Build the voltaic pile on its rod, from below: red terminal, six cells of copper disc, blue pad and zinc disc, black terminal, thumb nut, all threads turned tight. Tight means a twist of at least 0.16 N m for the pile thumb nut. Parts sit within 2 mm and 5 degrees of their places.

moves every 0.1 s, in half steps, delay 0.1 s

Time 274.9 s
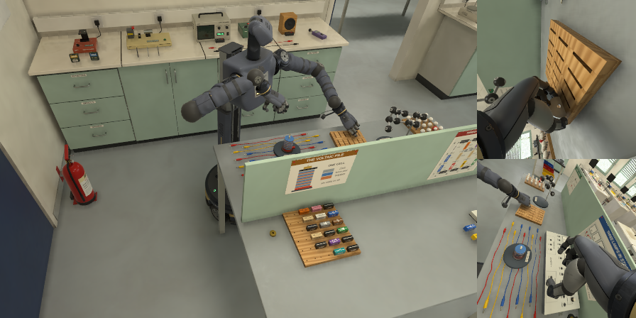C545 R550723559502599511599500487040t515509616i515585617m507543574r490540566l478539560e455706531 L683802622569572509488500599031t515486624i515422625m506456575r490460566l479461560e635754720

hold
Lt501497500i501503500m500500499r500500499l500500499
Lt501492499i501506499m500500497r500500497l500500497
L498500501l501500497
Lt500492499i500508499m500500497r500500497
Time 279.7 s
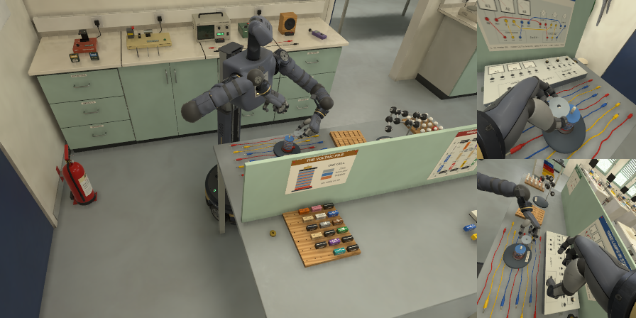C545 R550723559502599511599500487040t515509616i515585617m507543574r490540566l478539560e455706531 L590775583428570497496500600029t515484624i515424626m506455564r490458558l479459552e632770684

L465498508
L461500508
L463500507
L471500505
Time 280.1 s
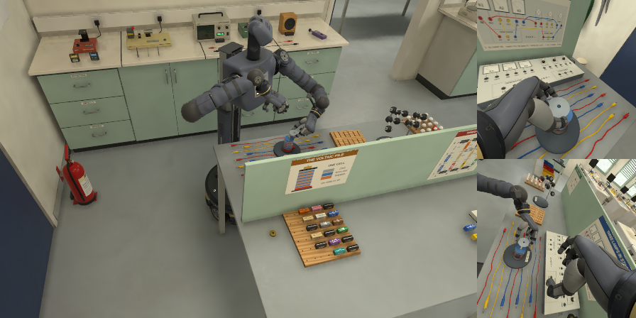C545 R550723559502599511599500487040t515509616i515585617m507543574r490540566l478539560e455706531 L583775585428570497496500600029t515484624i515424626m506455564r490458558l479459552e631771684

L485504502
L494508497
L495510496
L495510496
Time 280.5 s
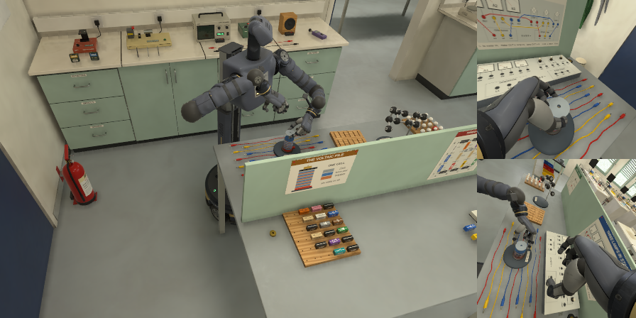C545 R550723559502599511599500487040t515509616i515585617m507543574r490540566l478539560e455706531 L579776585428570497496500600029t515484624i515424626m506455564r490458558l479459552e630773684

L499508498
hold
L501502502
L501502502
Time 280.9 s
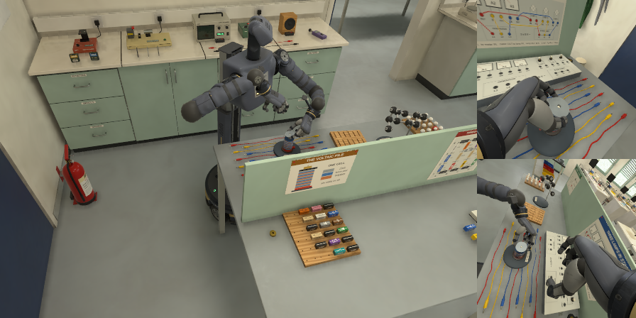C545 R550723559502599511599500487040t515509616i515585617m507543574r490540566l478539560e455706531 L579777584428570497496500600029t515484624i515424626m506455564r490458558l479459552e630773684

hold
hold
hold
L500510500
L500520500
